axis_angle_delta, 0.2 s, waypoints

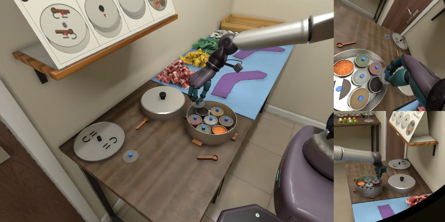R 492 -141 950, -1 1 -100, 52 86 0, 3, tips 15 39 125, 24 57 126, 6 57 125, -10 43 56, -22 42 51. Base. Camera 226 444 1465, 44 -60 -67, -82 -57 -3

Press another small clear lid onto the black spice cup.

position: -1.2 -2.0 -1.5; rotation: -0.18 0.50 0.85 0.5; gripper: 0.0; thumb: 0.3 1.8 -0.7; index: -0.2 -1.1 -0.4; middle: 0.0 -0.8 -0.4; ring: 0.0 0.0 0.0; little: 0.0 0.0 0.0
